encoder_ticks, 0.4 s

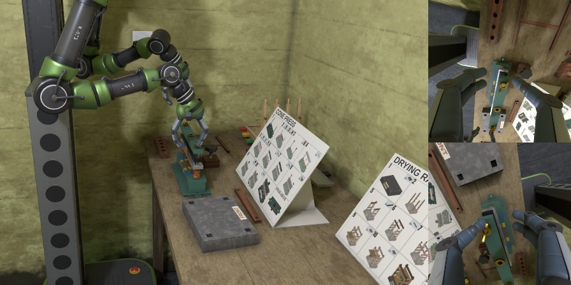R joints -12 -33 134 -16 -64 -156, 319 -196 199, 0 0 -100, -99 16 0, 44, tips 0 -32 145, 12 30 147, -12 30 147. L joints -35 -22 139 -25 -84 -145, 329 102 262, 0 0 -100, 100 9 0, 44, tips 0 31 145, 12 -30 147, -12 -30 146. Torso joints 785. Base. Camera 55 -1466 700, 25 90 -36, 97 -25 5
1907,1676,3577,1871,1315,270,44,0,-32,145,12,30,147,-12,30,147,1649,1796,3628,1768,1089,402,44,0,31,145,12,-30,147,-12,-30,146,785,0,0,2048

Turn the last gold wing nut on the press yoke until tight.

1872,1656,3586,1848,1315,309,30,0,-28,145,12,30,147,-12,30,147,1649,1795,3629,1768,1089,403,44,0,31,145,12,-29,147,-12,-30,146,785,0,0,2048
